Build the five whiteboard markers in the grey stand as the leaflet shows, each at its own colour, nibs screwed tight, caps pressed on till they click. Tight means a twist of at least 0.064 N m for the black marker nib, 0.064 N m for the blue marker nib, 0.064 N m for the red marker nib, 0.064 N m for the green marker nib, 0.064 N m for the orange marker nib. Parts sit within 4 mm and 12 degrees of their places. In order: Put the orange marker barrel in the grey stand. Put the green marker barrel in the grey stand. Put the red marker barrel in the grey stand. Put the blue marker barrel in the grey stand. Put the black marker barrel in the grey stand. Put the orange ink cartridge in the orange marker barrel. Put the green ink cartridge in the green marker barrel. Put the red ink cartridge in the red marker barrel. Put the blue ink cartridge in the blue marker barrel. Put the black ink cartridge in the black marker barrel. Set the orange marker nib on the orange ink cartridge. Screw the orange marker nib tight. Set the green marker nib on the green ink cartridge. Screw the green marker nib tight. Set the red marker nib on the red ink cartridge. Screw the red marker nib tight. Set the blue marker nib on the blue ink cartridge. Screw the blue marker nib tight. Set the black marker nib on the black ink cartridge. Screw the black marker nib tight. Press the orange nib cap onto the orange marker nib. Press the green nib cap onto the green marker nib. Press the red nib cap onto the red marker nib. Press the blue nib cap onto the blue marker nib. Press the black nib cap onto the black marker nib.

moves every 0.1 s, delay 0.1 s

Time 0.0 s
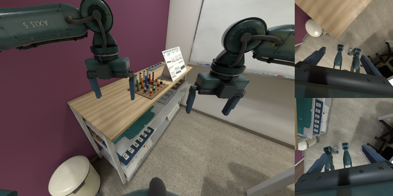C535 R547564311501600500600499492110e611519274 L471554322501600500600499492110e402511294 E505534

hold
R500498500 L500499500
R500495500e500495500 L500495500e500495500
R500489500e500489500 L500489500e500488500
R500484500e500483500 L500483500e500483500
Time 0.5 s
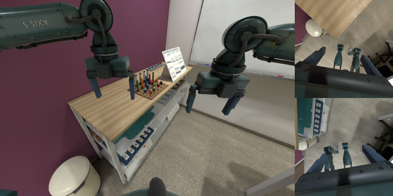C535 R547563311501600500600499492110e611520274 L471554322501600500600499492110e402512293 E505535

R500480500e500480500 L500479500e500480500
R500475500e500478500 L500475500e501478500
R500474500e499477500 L500475500e501477500
R500476500e500478500 L500476500e500478500
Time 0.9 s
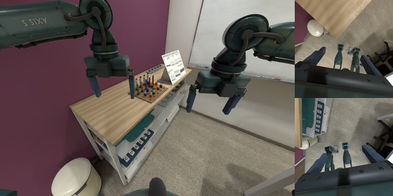C535 R547562311501600500600499492110e611519274 L471553322501600500600499492110e402511293 E505534

R500479500e500478500 L500478500e500478500
R500479500e500479500 L500479500e500479500
R500479500e500479500 L500479500e500479500
R500479500e500479500 L500479500e500479500
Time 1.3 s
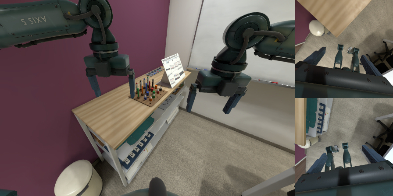C535 R547562311501600500600499492110e611519274 L471553322501600500600499492110e402511293 E505534

R500480500e500479500 L500480500e500479500
R500480500e500479500 L500480500e500479500
R500479500e500479500 L500479500e500479500
R500479500e500479500 L500479500e500479500
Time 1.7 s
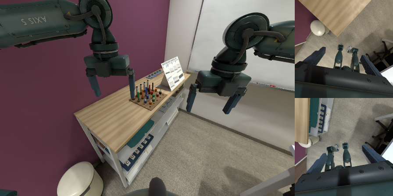C535 R547562311501600500600499492110e611520274 L471553322501600500600499492110e402512293 E505534

R500480500e500479500 L500480500e500479500
R500479500e500479500 L500479500e500479500
R500478500e500479500 L500479500e500479500
R500479500e500479500 L500480500e500479500
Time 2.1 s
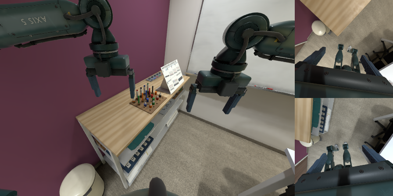C535 R547562311501600500600499492110e611520273 L471553322501600500600499492110e402512293 E505534

R500480500e500479500 L500480500e500479500
R500480500e500479500 L500479500e500479500
R500482500e500480500 L500482500e500480501
R500487500e501483500 L500487500e499483501
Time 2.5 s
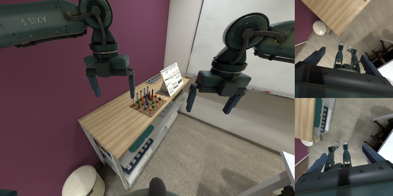C535 R547562311501600500600499492110e611520274 L471553322501600500600499492110e402512293 E505534

R500493500e501490500 L500493500e499490501
hold
hold
hold
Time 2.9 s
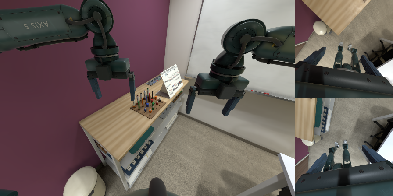C535 R547564311501600500600499492110e612520274 L471555322501600500600499492110e401512294 E505534

hold
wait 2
R497500499499502502500
R491500498497507506500
R483500497494512511500e500500500
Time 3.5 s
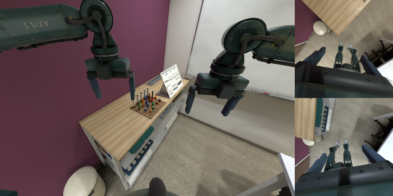C535 R546564311498600499599502489110e612520274 L471555322501600500600499492110e401511294 E505534

R476498496491518515500e500499499
R469494496488524519500e500499499
R464488498483530522500e501500499
R460482502478535525500e501500499
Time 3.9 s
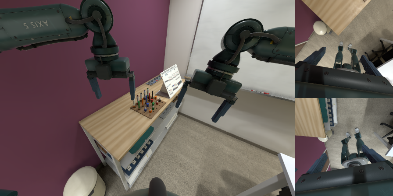C535 R537563309477597490592518464110e612519273 L471555322501600500600499492110e402511294 E505534

R458474508474539526500e501501499
R460465516469543528500e502501498
R465457526464545529500e502502498
R473452538459546530500e502502499
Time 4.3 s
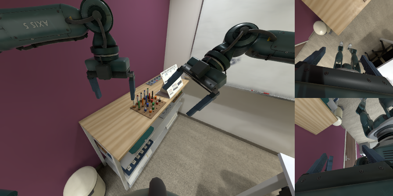C535 R517550314429569484538517409110e612519273 L471555322501600500600499492110e402511294 E505534

R484451549456545530500e502502499
R496453557454543531500e502501498
R508457561454540532500e502502498
R519463562455536531500e502502498
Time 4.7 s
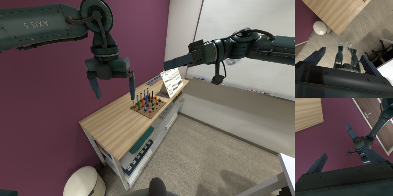C535 R512530336404527509479455413110e612519273 L471554322501600500600499492110e402511294 E505534

R527471560458532530500e502502499
R532479555463528529500e502501499
R533487548468524526500
R531493538474520522500
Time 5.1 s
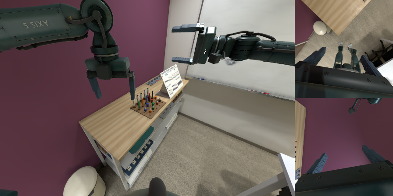C535 R523519360410502545482407467110e613520272 L471555322501600500600499492110e402511294 E505534

R525496528481515517500
R518499519487510512500
R509500510493505506500
R503500503
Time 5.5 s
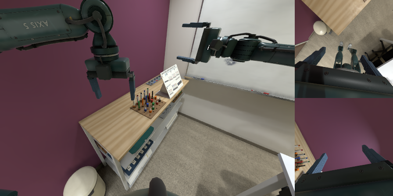C535 R532517371421497561499400493110e613521272 L471555322501600500600499492110e401511294 E505534

hold
hold
hold
R500501501498501502500
R501503504494503505500
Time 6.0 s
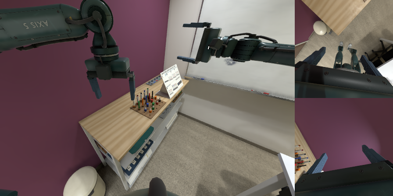C535 R533517372422497562500400495110e613521272 L471555322501600500600499492110e401511294 E505534

R503507508488505508500
R504511512483507512500
R506514514478510516500
R508520516473513520500
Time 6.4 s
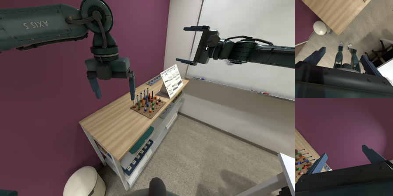C535 R534521376428499569516403515110e613520273 L471555322501600500600499492110e401511294 E505534

R510527516469515523500
R513535515466518526500
R515541512464521528500e496500504
R517548508462524529500e495498504
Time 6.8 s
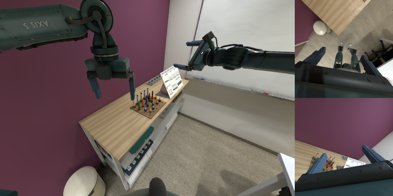C535 R539534382445513583556432548110e611520274 L471555322501600500600499492110e401511294 E505534

R519554502461527529500e495497504
R522559496461531530500e495498505
R529561490460537530500e496500505
R535562482459543530500e496501505
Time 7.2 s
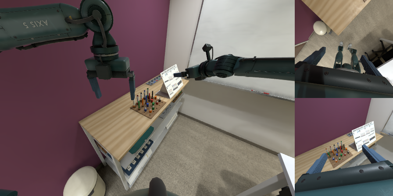C535 R547554383467540585590486541110e610519276 L471554322501600500600499492110e402511294 E505534

R534559473460546529500e497501504
R529555464462546525500e497502504
R522548456464544520500e497502504
R516539453466540516500e497502504
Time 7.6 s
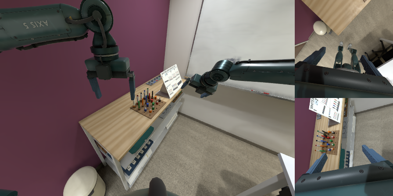C535 R562582369496582557586532460110e608520278 L471554322501600500600499492110e401511294 E505534

R509530453469536512500
R505522456473531509500
R502515461477526505500
R500509469482520503500
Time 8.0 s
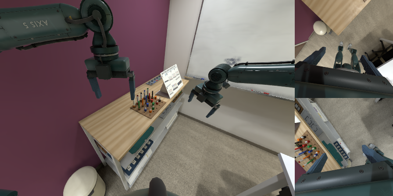C535 R566594349500598517547515413110e608522279 L471554322501600500600499492110e402511294 E505534

R499505478487514502500
R500502487492508501500
hold
R500500499499500500500
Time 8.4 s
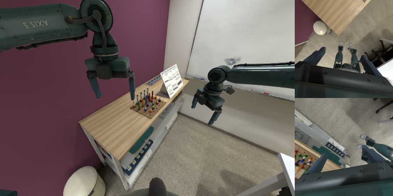C535 R566596341500600500530500405110e607522280 L471554322501600500600499492110e401511294 E505534

hold
R500500500500500500500
hold
B501498502
B504495507
B507491513
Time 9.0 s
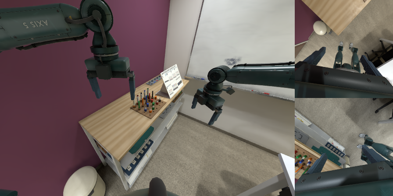C535 R566596341500600500530500405110e607522280 L471554322501600500600499492110e402511294 E505534

B510487519
B513483524
B516479530
B519476535
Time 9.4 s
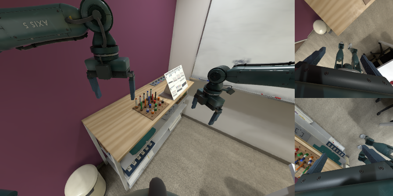C535 R566596341500600500530500405110e607522278 L471554322501600500600499492110e401511294 E505534

B522473539
B524470542
B526468545
B527466548
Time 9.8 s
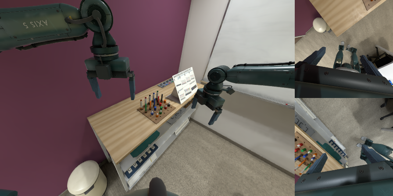C535 R566596341500600500530500405110e606522277 L471554322501600500600499492110e401511294 E505534

B528465551
B529464553
B530464553
B530464553
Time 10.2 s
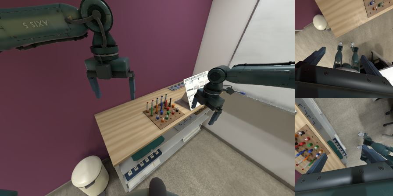C535 R566596341500600500530500405110e606522276 L471554322501600500600499492110e401511294 E505534

B530464553
B529464551
B528466549
B526468547
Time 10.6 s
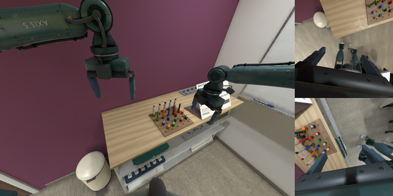C535 R566596340500600500530500405110e606522277 L471554322501600500600499492110e401511294 E505534

B524470544
B522472540
B520475536
B517478532
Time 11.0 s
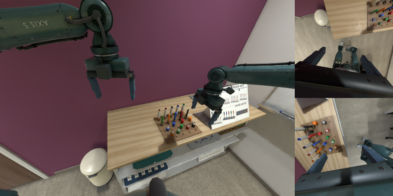C535 R566596340500600500530500405110e606522277 L471554322501600500600499492110e401511294 E505534

B514481527
B511485521
B508489515
B505493509
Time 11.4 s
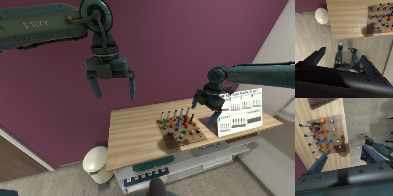C535 R566596340500600500530500405110e607522279 L471554322501600500600499492110e401511294 E505534

B502497504
B501498503
B500496505
B499492510
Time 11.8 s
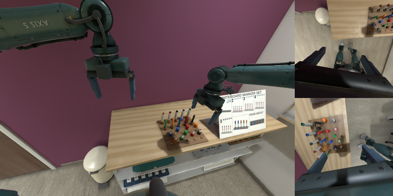C535 R566596341500600500530500405110e607522280 L471554322501600500600499492110e402511294 E505534

B499487514
B500484518
B500481521
B499478524
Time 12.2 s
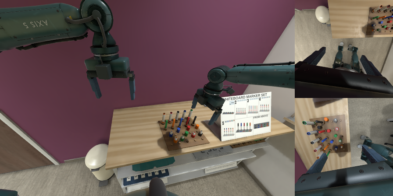C535 R566596341500600500530500405110e607522279 L471554322501600500600499492110e401511295 E505534

B499475528
B499473531
B499470534
B499468536
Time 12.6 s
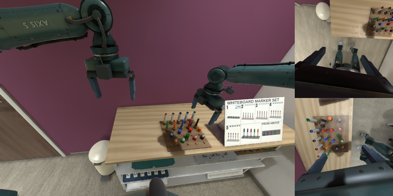C535 R566596341500600500530500405110e607522280 L471554322501600500600499492110e401511294 E505534

B499466538
B500465540
B500463542
B499462543
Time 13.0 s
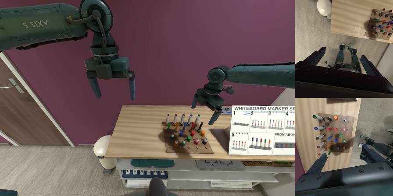C535 R566596341500600500530500405110e606522278 L471554322501600500600499492110e401511296 E505534

B499462543
B499462544
B499461544
B499461544
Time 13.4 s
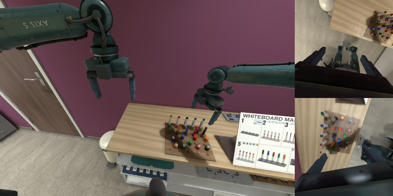C535 R566596341500600500530500405110e606522278 L471554322501600500600499492110e401511296 E505534

B500462543
B500463542
B499464541
B499466539
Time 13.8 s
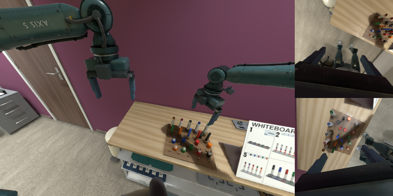C535 R566596341500600500530500405110e607522280 L471554322501600500600499492110e401511294 E505534

B499468537
B499470534
B499472532
B499474529
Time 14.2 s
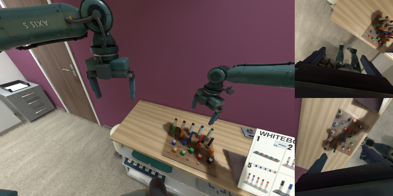C535 R566596340500600500530500405110e606522279 L471554322501600500600499492110e401511295 E505534

B499477525
B500481522
B500484519
B499487515
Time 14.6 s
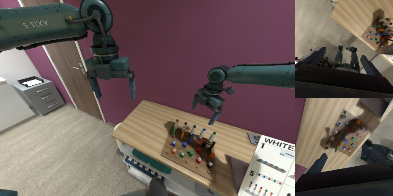C535 R566596341500600500530500405110e607522280 L471554322501600500600499492110e401511294 E505534

B499490510
B500494506
B500497503
B498498504
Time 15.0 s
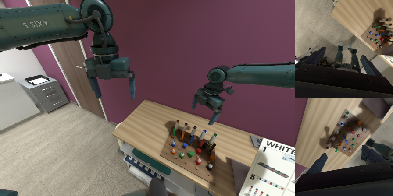C535 R566596341500600500530500405110e607522280 L471554322501600500600499492110e401511294 E505534

B494494510
B489489518
B485484526
B481480533
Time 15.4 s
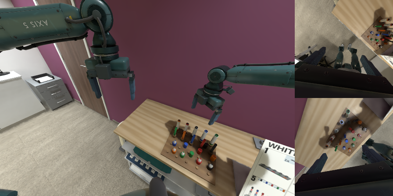C535 R566596340500600500530500405110e607522280 L471554322501600500600499492110e402511295 E505535

B477476539
B474472545
B471468550
B469465554
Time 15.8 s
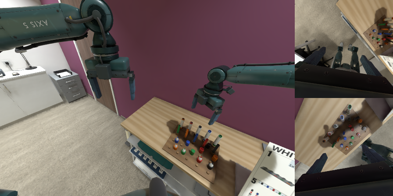C535 R566596340500600500530500405110e608522280 L471554322501600500600499492110e402511293 E505535

B467464557
R500500500 B466462560
B465461562
B465460563
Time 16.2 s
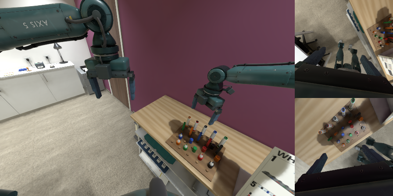C535 R566596341500600500530500405110e607522279 L471554322501600500600499492110e402511298 E505534

B465461562
B465462561
B467463558
B469465555
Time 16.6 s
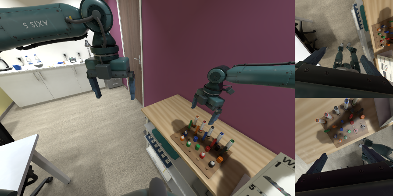C535 R566596341500600500530500405110e607522280 L471554322501600500600499492110e401511298 E505534

B471468551
B473472546
B477476540
B481479534
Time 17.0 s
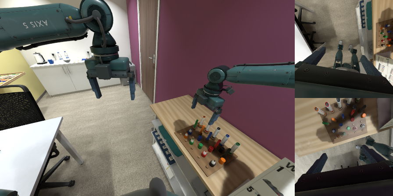C535 R566596341500600500530500405110e607522280 L471554322501600500600499492110e401511294 E505534

B484483527
B488488519
B493493512
hold
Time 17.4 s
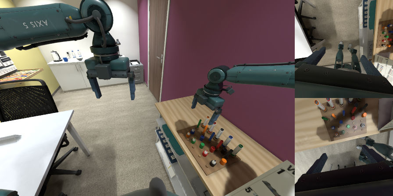C535 R566596341500600500530500405110e607522280 L471554322501600500600499492110e401511295 E505534

hold
hold
hold
hold
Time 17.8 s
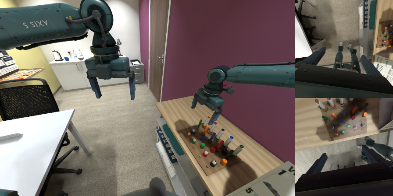C535 R566596340500600500530500405110e607522280 L471554322501600500600499492110e402511293 E505534

hold
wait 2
B500495500
B500486500
B500478500
